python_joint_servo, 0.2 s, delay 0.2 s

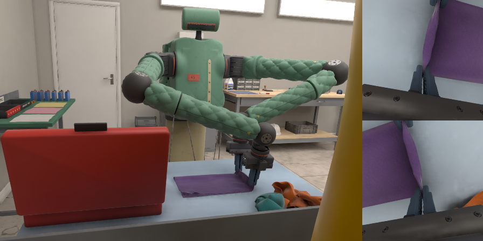R joints 84 19 -105 93 90 -77 -105, 718 69 34, -14 -4 -99, 0 100 -4, 5. L joints 93 34 -121 124 65 -63 97, 588 68 34, 14 -3 -99, -1 -100 3, 5. Torso joints 756. Base. Camera 1623 -450 504, -95 23 -22, 22 97 4
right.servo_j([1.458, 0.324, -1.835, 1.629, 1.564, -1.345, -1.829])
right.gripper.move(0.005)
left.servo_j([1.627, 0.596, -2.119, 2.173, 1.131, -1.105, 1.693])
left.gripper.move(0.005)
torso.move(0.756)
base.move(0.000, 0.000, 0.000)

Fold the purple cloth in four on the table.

right.servo_j([1.500, 0.410, -1.795, 1.707, 1.602, -1.364, -1.837])
right.gripper.move(0.001)
left.servo_j([1.692, 0.544, -2.073, 2.191, 1.227, -1.167, 1.702])
left.gripper.move(0.001)
torso.move(0.757)
